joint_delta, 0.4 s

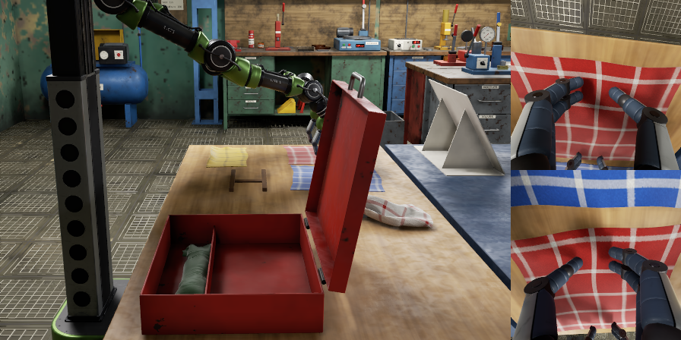R joints -14 54 20 -15 -36 -157, 779 -60 27, 0 0 -100, -100 -1 0, 37, tips 0 -28 145, 12 27 147, -12 26 147. L joints -8 45 38 -8 -43 -168, 777 139 28, 0 0 -100, 100 1 0, 37, tips 0 28 145, 12 -26 147, -12 -26 147. Torso joints 681. Base. Camera 517 -2132 545, 0 96 -27, 100 0 0

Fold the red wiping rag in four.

R501503489500512498501t500500500i500500500m500500500 L500501492498508502501t500501500i500500500m500500500 B500500500
